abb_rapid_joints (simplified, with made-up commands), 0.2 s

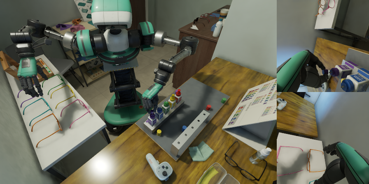R joints 56 119 -20 119 110 -63 18, 443 -398 277, 0 0 -100, 100 0 0, 96, tips 15 -12 123, 21 106 124, 4 106 125, -13 107 122, -28 104 102. L joints 106 49 -82 99 91 -52 -44, 628 98 156, 50 6 -87, -10 99 0, 2, tips 15 -36 124, 15 -63 125, 7 -44 69, -10 -42 61, -21 -40 55. Torso joints 133. Base. Camera 1035 -27 706, -70 11 -70, 21 98 -5
T_ROB_R: MoveAbsJ [56.4,119.5,-19.6,119.2,110.5,-63.4,18.3], v10, fine, tool0;
T_ROB_R: g_MoveTo 96.0;
T_ROB_R: Set_thumb [14.9,-12.1,123.1];
T_ROB_R: Set_index [21.1,105.6,124.2];
T_ROB_R: Set_middle [4.0,106.3,125.3];
T_ROB_R: Set_ring [-12.5,106.7,121.6];
T_ROB_R: Set_little [-28.1,104.4,102.2];
T_ROB_L: MoveAbsJ [105.6,49.1,-81.6,99.1,91.2,-51.9,-44.4], v10, fine, tool0;
T_ROB_L: g_MoveTo 2.3;
T_ROB_L: Set_thumb [14.8,-36.0,124.2];
T_ROB_L: Set_index [15.2,-62.6,125.4];
T_ROB_L: Set_middle [6.6,-43.8,68.6];
T_ROB_L: Set_ring [-9.6,-41.5,60.8];
T_ROB_L: Set_little [-21.3,-40.5,55.1];
Set_torso [132.5];
Set_base [0.0,0.0,0.0];

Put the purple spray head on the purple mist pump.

T_ROB_R: Set_thumb [14.9,-12.0,123.1];
T_ROB_L: MoveAbsJ [104.9,50.1,-81.5,100.1,90.7,-50.4,-44.5], v20, fine, tool0;
T_ROB_L: g_MoveTo 0.0;
T_ROB_L: Set_thumb [15.8,-41.0,122.4];
T_ROB_L: Set_index [16.3,-58.1,124.0];
T_ROB_L: Set_middle [6.5,-43.7,68.4];
T_ROB_L: Set_ring [-9.6,-41.8,60.5];
T_ROB_L: Set_little [-21.0,-40.5,55.1];
Set_base [-0.1,-0.1,0.0];
